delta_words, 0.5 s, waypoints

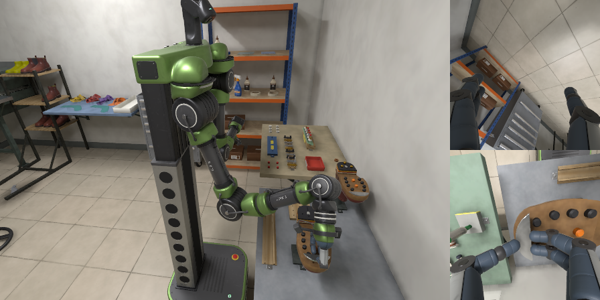R 270 673 502, 0 100 0, 16 0 99, 13, tips 0 -16 129, 12 15 131, -12 15 131. L 21 818 1533, 6 88 48, -79 33 -51, 126, tips 0 75 145, 12 -74 147, -12 -74 147. Base. Camera 1703, -2 48 88, 100 3 0

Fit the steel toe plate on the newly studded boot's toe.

R left 1 down 10 near 3 tipaway 0 close 13t500508495i500493497m500494497 L right 0 tipaway 0 B500500500
